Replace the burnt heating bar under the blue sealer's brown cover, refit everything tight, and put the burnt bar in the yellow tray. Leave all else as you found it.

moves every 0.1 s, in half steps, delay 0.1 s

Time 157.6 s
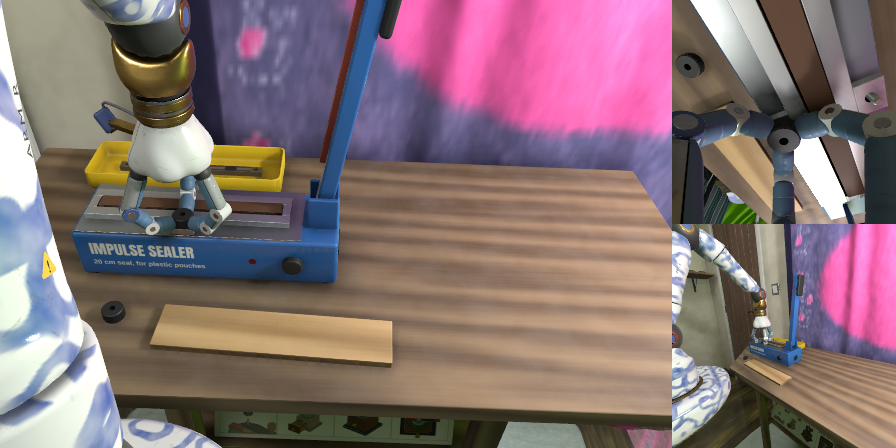C540 R461609377500600500594500535019t500482632i515509631m485508631e457499311

R497502501500616500500
R497502501500618500500
R497502501500618500500
R497502501500618500500
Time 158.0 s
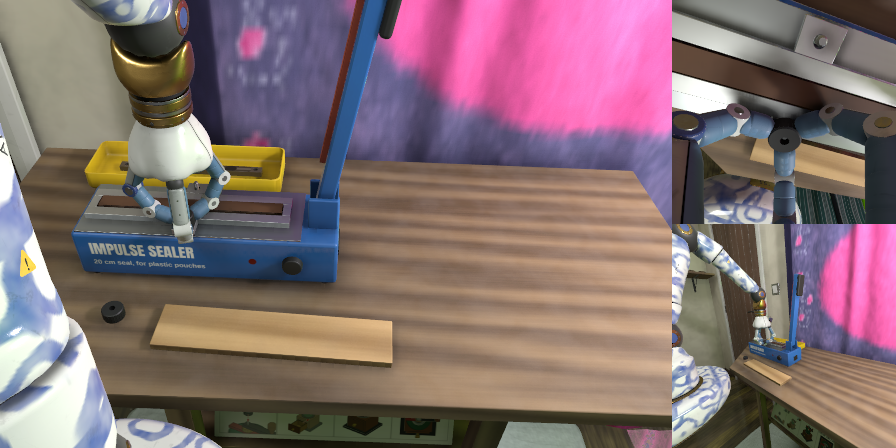C540 R461609377500600500588500453019t500483632i516509632m486509631e452499311

R497502501500616500500
R497502501501616503500
R499502502501614503500t500508494i487492491m510491492
R500502500500600500500e473506498
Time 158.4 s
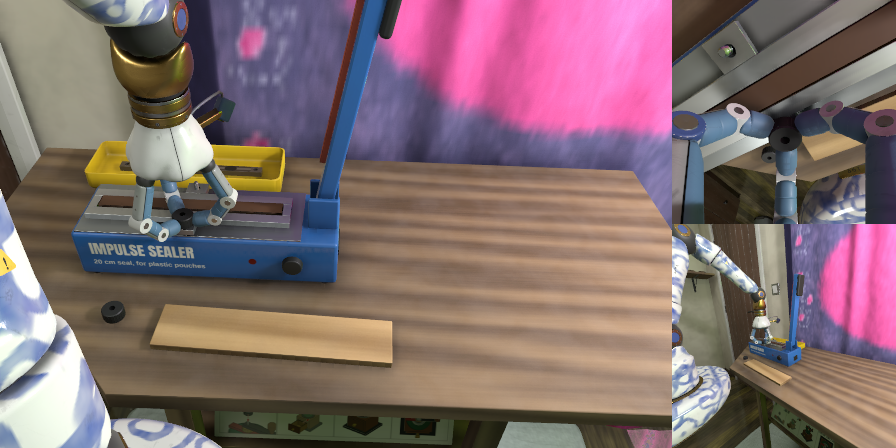C540 R461609377500600500526500403020t500482632i517508632m487510631e448500311

R500502500498578499500
R500502500500544500500t500509494e478506498
Ri484495490m509490492
hold
